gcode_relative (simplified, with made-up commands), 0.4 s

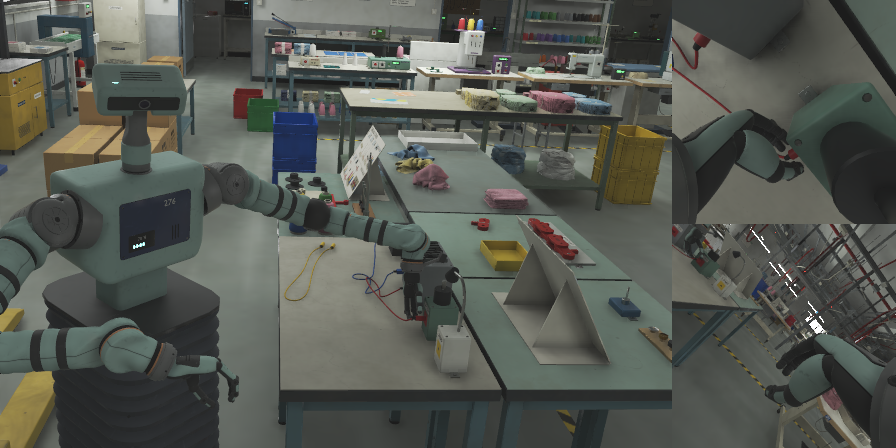R 502 -168 199, 30 30 -91, 59 69 42, 25, tips 12 21 104, 18 59 105, 4 58 105. L 429 595 61, 63 -52 -57, 51 -27 81, 26, tips 13 -20 105, 18 -59 105, 3 -59 105. Base. Camera 1286 -833 914, -59 73 -34, 76 65 5

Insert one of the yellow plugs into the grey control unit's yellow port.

T1 G91 G1 X3.2 Y-1.7 Z-6.1 A2.1 B1.1 C-7.1 S25.0
T2 G91 G1 X-42.2 Y-19.6 Z42.0 A3.5 B-3.4 C-6.0 S25.4
T2 M100 (middle) 0.0 1.1 -0.1
